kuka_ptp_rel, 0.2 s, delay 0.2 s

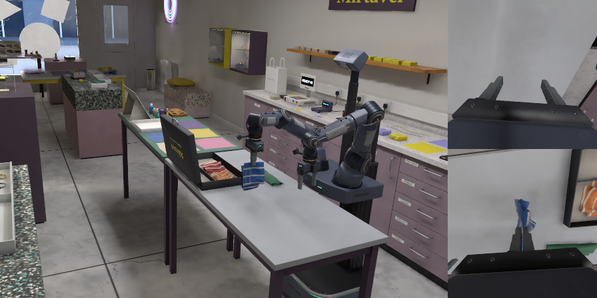R joints -23 69 27 26 -42 99 34, 609 46 1052, 0 0 -100, 0 -100 0, 3. L joints 24 19 25 100 -31 66 -66, 443 286 1002, 0 0 -100, -99 -17 0, 82. Torso joints 518. Base. Camera 1647 1845 1774, -41 -86 -30, -90 42 4

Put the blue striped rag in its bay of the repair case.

R: GRIP(2.0)
L: PTP_REL {A1 0.04, A2 -0.05, A3 0.00, A4 0.04, A5 0.03, A6 -0.03, A7 -0.05}
SET_base({forward 1.6, left -46.9, turn_left -0.07})
